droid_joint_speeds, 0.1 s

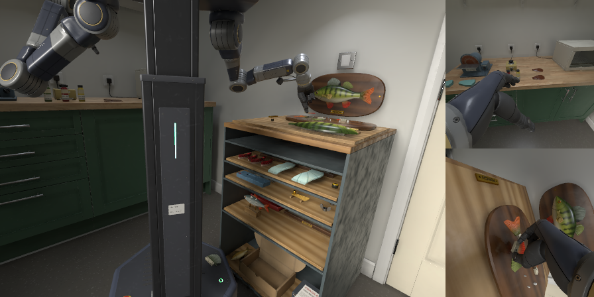R joints 36 60 82 100 -22 -89 -102, 161 -663 932, -19 -29 -94, 84 -54 0, 11, tips 15 29 124, 15 66 126, 6 45 63, -10 43 56, -22 41 51. L joints 81 54 -33 135 62 -98 62, 400 319 1161, 51 -39 -76, -77 -61 -21, 96, tips 15 12 123, 21 -106 124, 4 -106 125, -13 -107 122, -28 -104 102. Torso joints 590. Base. Camera -756 44 1010, 92 -29 -26, -28 -96 4

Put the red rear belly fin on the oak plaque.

[1.08, 0.19, -0.50, -1.23, 0.15, -0.69, -0.97, 1.00, 0.000, 0.000, 0.000, 0.000, 0.000, 0.000, 0.000, 0.000, 0.000, 0.000, 0.000, 0.000, -0.004, 0.011, -0.014, 0.00, 0.00, 0.00, -0.01, 0.00, 0.00, 0.00, 0.00, 0.000, 0.000, 0.000, 0.000, 0.000, 0.000, 0.000, 0.000, 0.000, 0.000, 0.000, 0.000, 0.000, 0.000, 0.000, -0.001, 0.000, 0.000, 0.00]
